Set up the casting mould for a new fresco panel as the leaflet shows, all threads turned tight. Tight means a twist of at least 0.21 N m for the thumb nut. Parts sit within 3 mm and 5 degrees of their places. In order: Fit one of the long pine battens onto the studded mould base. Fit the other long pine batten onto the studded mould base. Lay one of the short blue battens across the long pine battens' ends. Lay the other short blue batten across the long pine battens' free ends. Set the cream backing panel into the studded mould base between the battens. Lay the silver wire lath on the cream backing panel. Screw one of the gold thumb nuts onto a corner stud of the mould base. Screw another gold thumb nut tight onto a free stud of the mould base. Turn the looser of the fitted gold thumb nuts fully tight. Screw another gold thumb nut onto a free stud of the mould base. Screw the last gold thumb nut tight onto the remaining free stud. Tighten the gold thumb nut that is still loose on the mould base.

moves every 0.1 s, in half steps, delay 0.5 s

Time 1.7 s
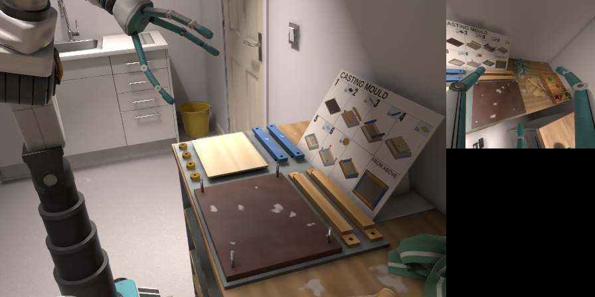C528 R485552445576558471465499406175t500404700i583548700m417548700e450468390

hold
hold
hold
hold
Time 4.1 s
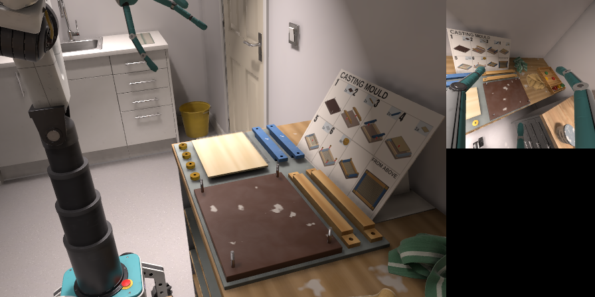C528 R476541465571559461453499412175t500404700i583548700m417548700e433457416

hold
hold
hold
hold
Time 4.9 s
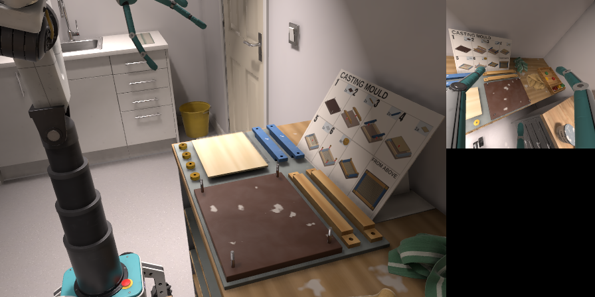C528 R475541468571558461453499412175t500404700i583548700m417548700e433455419

R480524491510506516500e477504468
R476530491516508518500e474508460
R470536493520510523500e472510452
R467540496526514525500e467512447
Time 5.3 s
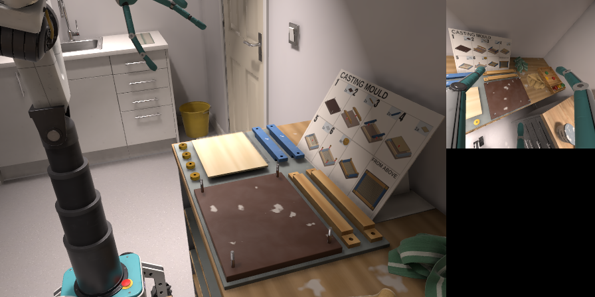C528 R475541467571559461452499412175t500404700i583548700m417548700e433455419

R460544501532514530500e459518440
R455544512539516531500e456522433
R452540522547516532500e454528428
R450534537553518533500e453532426
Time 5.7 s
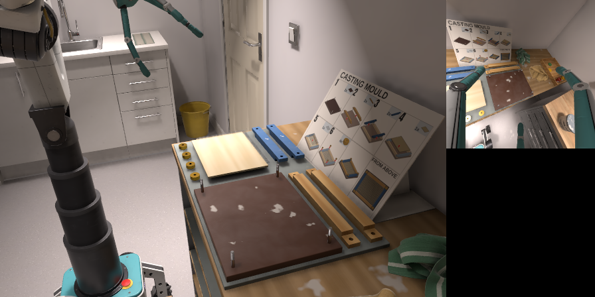C528 R471547466563568463449501414175t500404700i583548700m417548700e430456415

R452526553562520533500e451540420
R458514569569522532500e449548419
R467494582578526531500e448556417
R480472592583528529500e449564415
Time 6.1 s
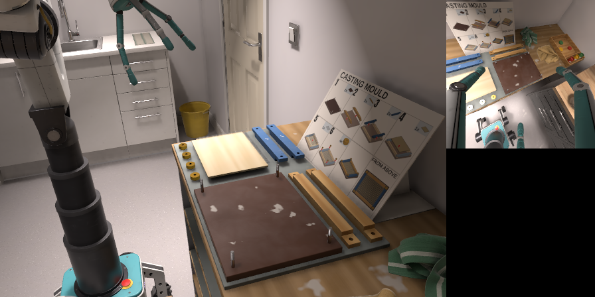C528 R465554466549582471442506419175t500404700i583548700m417548700e424457407

R495448597589530526500e451572414
R515426597596534522500e455582416
R536402589599538519500e459590417
R560382571600542517500e464598420
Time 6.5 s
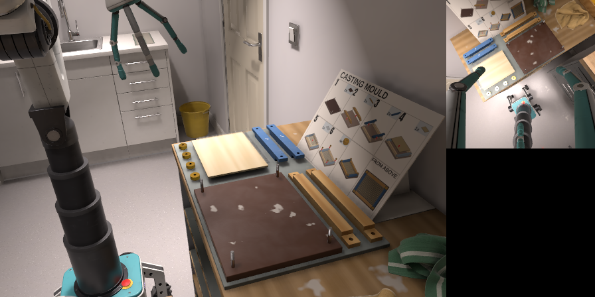C528 R455561478528596502429522433175t500404700i583548700m417548700e415462396

R581368548600546517500e471604425
R603364521598552516500e477610430
R621372491595556517500e484612438
R637388461592560520500e492614446
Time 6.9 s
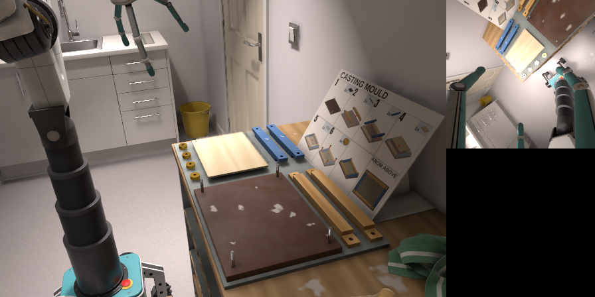C528 R455552497519586548414538465175t500404700i583548700m417548700e407471384

R649412434586564524500e499612453
R655446412577566529500
R653484401568566533500e516606470
R647524396558566537500e523600478
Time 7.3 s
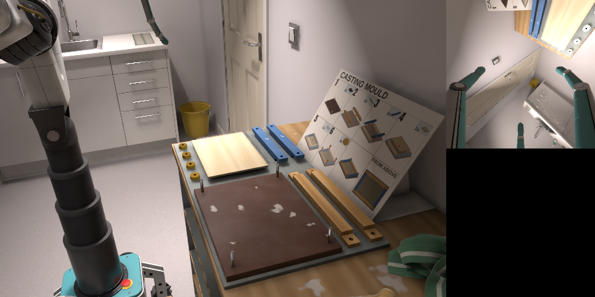C528 R470527506530549582407535513175t500404700i583548700m417548700e402486372

R636566400548564544500e532596484
R624604407543562555500e541588492
R609622429549554571500e553580500
R591622460563546584500
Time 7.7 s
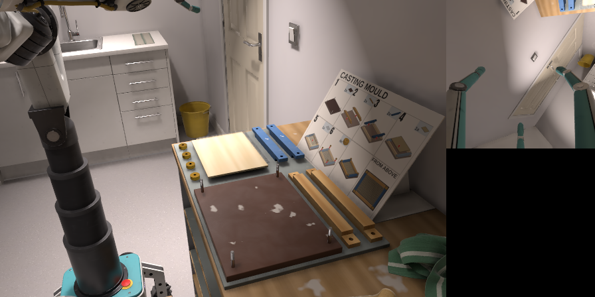C528 R497511494557514581418503557175t500404700i583548700m417548700e402504365

R570612490571538590500
R552608511574534589500
R533606524568532586500
R520612529558532584500
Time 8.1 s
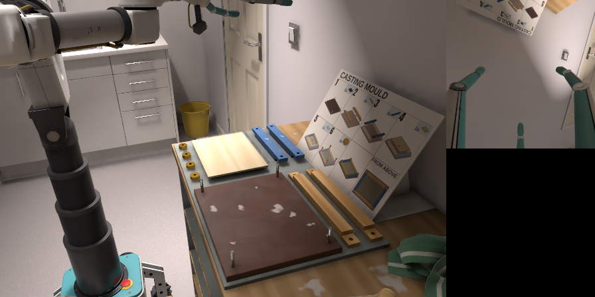C528 R522523475579512560448463577175t500404700i583548700m417548700e408520361

R506624525546532583500
R492642512531532582500
R478654496513532577500e536518517
R463654485501530571500
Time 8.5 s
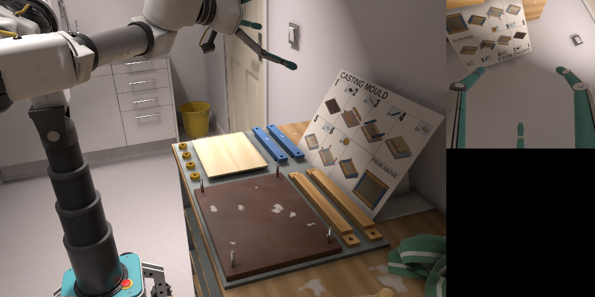C528 R535544471580531551495419558175t500404700i583548700m417548700e420531364

R455638479491526562500
R450620479488522554500
R449598481488518545500
R454578485490514537500e516504509
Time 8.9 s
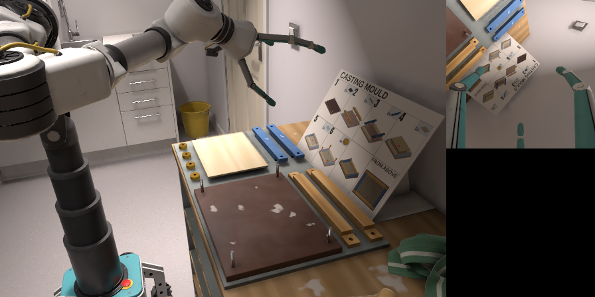C528 R536569474569555548546416531175t500404700i583548700m417548700e430539368

R459558488490510531500
R470538493493506521500
R480522495494504513500
R489510499
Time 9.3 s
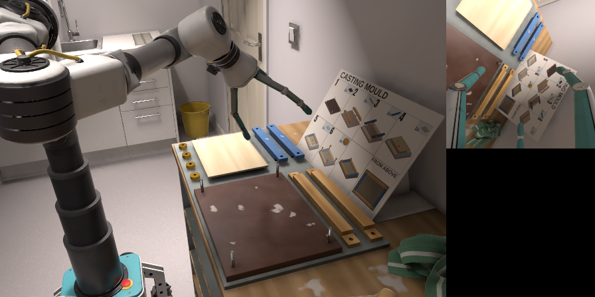C528 R528594470551578536576440523175t500404700i583548700m417548700e436542371

hold
R497498503499500502500
hold
hold
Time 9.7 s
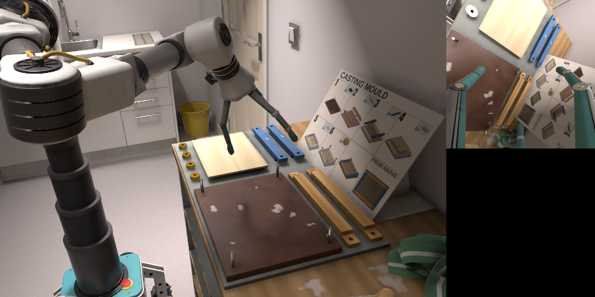C528 R521605467539587530587455521175t500404700i583548700m417548700e438543372

R509506495497500503500t500503500i498499500m502499500
R525516489495500506500t500508500i493496500m507496500
R551536479489500515500t500512500i490494500m510494500
R577552471485500519500t500511500i490494500m510494500
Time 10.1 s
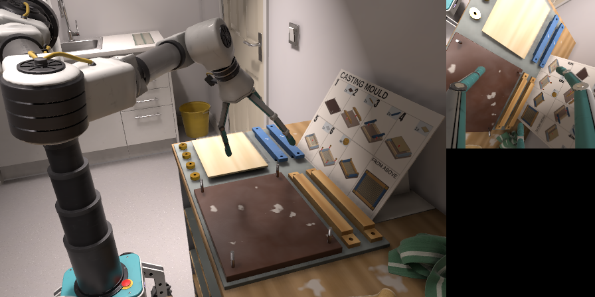C528 R520606467537588529588457521175t500404700i583548700m417548700e439543373

R594564464480500524500t500511500i490495500m510495500
R602572461477500527500t500511500i490495500m510495500
R603574457476500529500t500511500i491495500m509495500e586528586
R602574459477500527500t500511500i491494500m509494500e589524598
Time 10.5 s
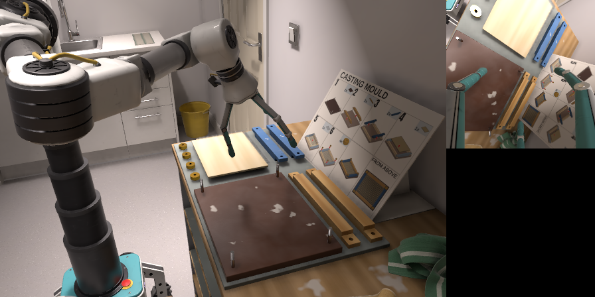C528 R522608466535590527589459521166t500410700i578545700m422545700e441544374

R602570459478502525500t500511500i491494500m509494500
R594566462478502523500t500511500i490494500m510494500
R574552468483502518500t500511500i490494500m510494500
R550536477485500513500t500511500i490494500m510494500
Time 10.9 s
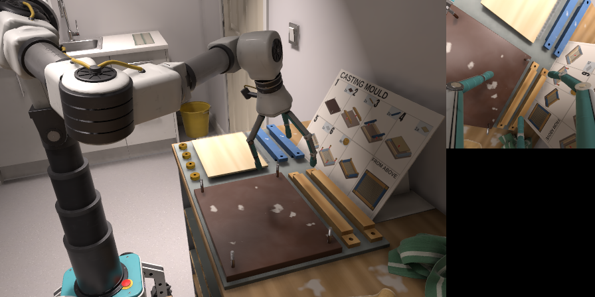C528 R537620458520596517594476525135t500426700i564537700m436537700e452549383

R526518486t500512500i490494500m510494500
Rt500512500i490494500m510494500
Rt500512500i490494500m510494500
Rt500512500i489494500m511494500
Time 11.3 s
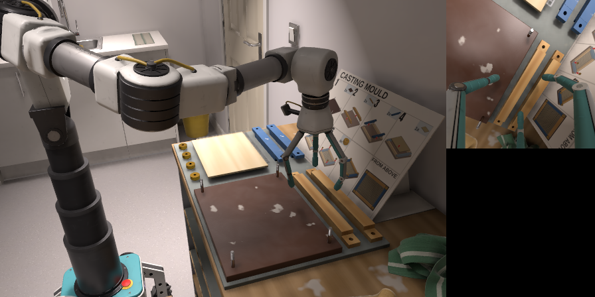C528 R554633451504600505596495527106t500441700i552530700m448530700e468553401

Rt500505500i491495500m509495500
Rt500505500i495498500m505498500
Rt500504499i497498499m503498499
R497496503t500509498i492495498m508495498
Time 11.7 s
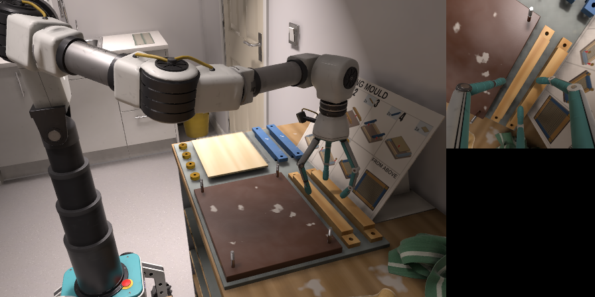C528 R559637448500600500596500527075t500457700i539522700m461522700e474555412

R494494504t500500499i499499500m501499500
Rt500497501
hold
hold
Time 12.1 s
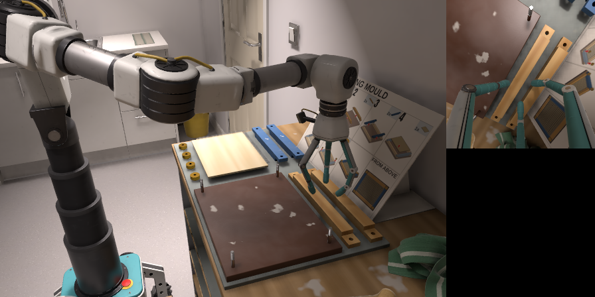C528 R559637448500600500596500527054t500467700i529517700m471517700e474555412

R499506502i501501500m499501500
R499518502500502500500
R501538503
R501550503500502500500
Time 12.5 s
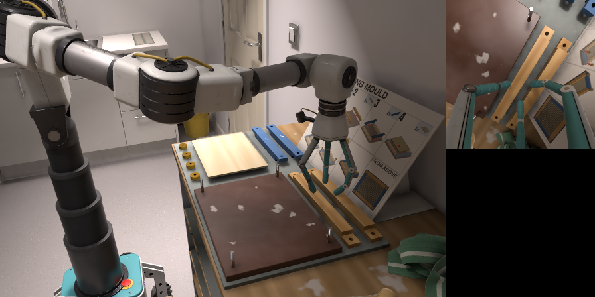C528 R558636448500600500596500527050t500468699i527515699m473515699e474555411

R502550501
R500540500t500503500i498499500m502499500
R499522502t500505500i496497500m504497500
Rt500501500m504497500
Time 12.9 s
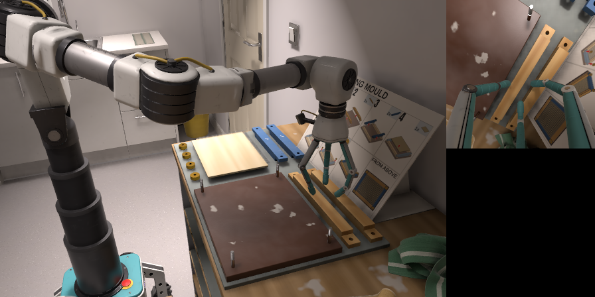C528 R559638448500600500596500527052t500467700i528516699m472516700e474555412

R497502501t500499500i496498500m504498500
R497500501i496498500m504498500
Ri496498500m504498500
Ri496498500m504498500
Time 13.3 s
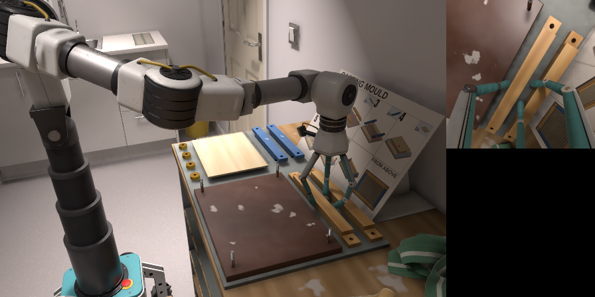C528 R559647448500600500597500526050t500468700i527516699m473516700e474559415

Ri496498500m504498500
Ri496498500m504497500
Ri496497500m504497500
Ri496497500m504497500
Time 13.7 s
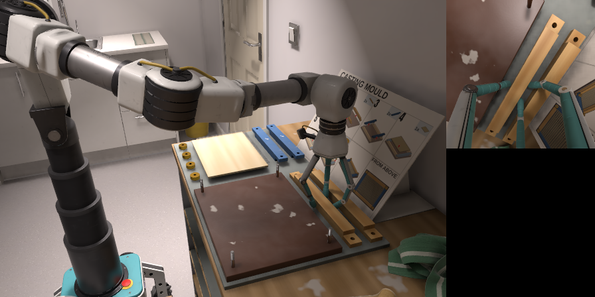C528 R559648448500600500597500526041t500468700i522512699m478512699e474560415

Ri496497500m505497500
R497494501i500499500m505497500
R497486501i501500500m505497500
R497472501m505496500
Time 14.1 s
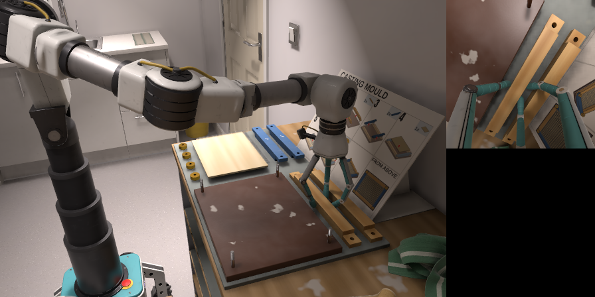C528 R559648448500600500597500526035t500468700i517510699m483510700e474560415

R495450502m505496500
R489428499m506495499e501468483
R478412496t500505499i494497498m505496497
R462408491t500509498i489494497m508495496
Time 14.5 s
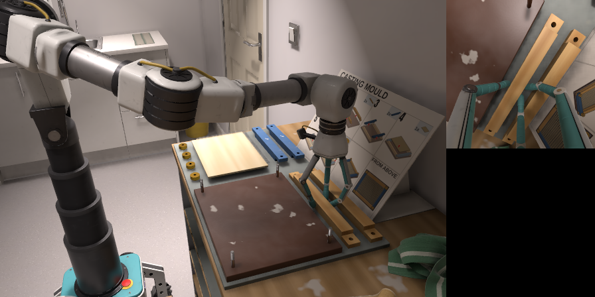C528 R559648448500600500597500526030t500467700i515508700m488508700e474560415

R443428485t500502500i499499500m501499500
R431452482499498502500t500503501i499499502m501500502
R438480482t500503501i498499502m500500502
R452496489t500505500i496498500
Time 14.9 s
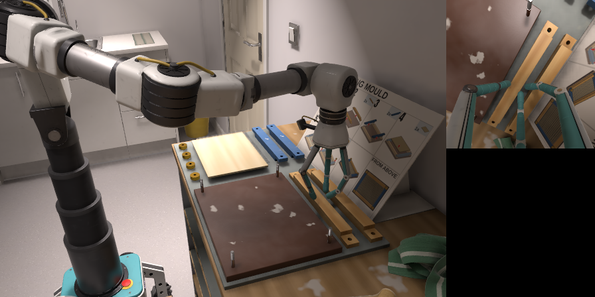C528 R559640448500600500597500526024t500468700i515509700m494504700e474557413

R471502496t500506500i495497500
Rt500505500i494497500
Rt500505500
Rt500505500i496498499
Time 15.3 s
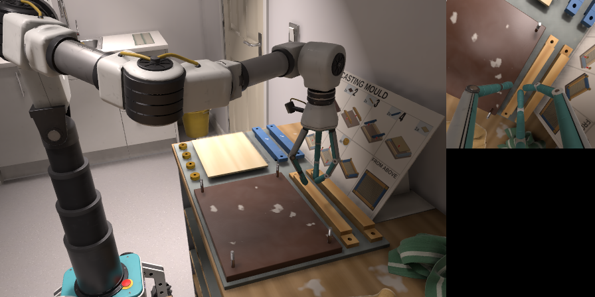C528 R550628445500600500596500527014t500474700i510505700m497502699e469552403

Rt500505500
Rt500505500
Rt500503500i505503499m495505499
R501498503t500496500i509506499m490508499
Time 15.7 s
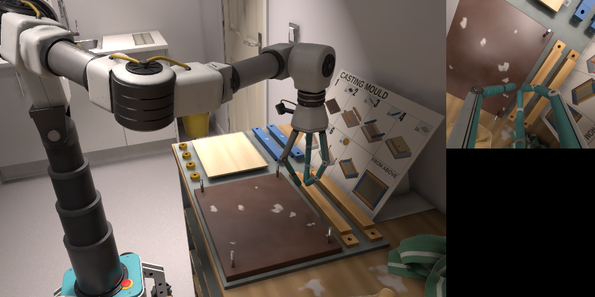C528 R545629444500600500596500527006t500482700i506503701m496500700e466551398

R503500503t500489500i513508499m486510500
R508502506t500485500i515509500m485509500
R512506508t500485500i514508500m486508500
R513508510
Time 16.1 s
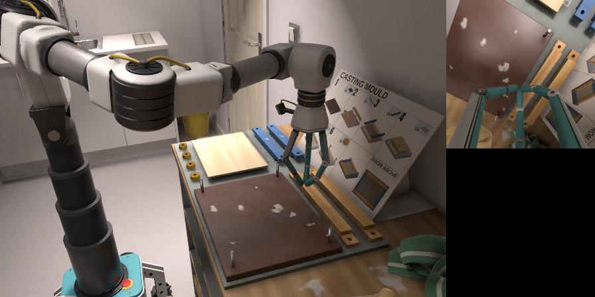C528 R545629444500600500596500527002t500488700i505503701m495500700e466551398

R515510511501502498500
R516510509
R516510509
R516508509
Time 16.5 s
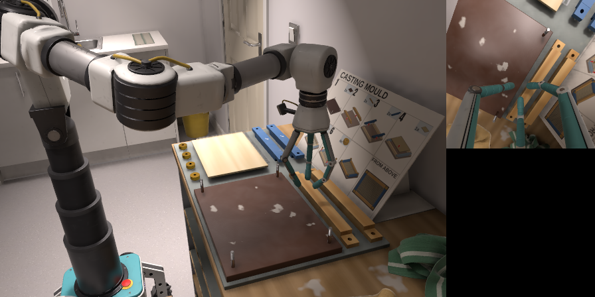C528 R546629445499600500596501527037t500475700i521512700m479512699e466552399

R516508509
R516508509
R517510510500502500500
R517510510
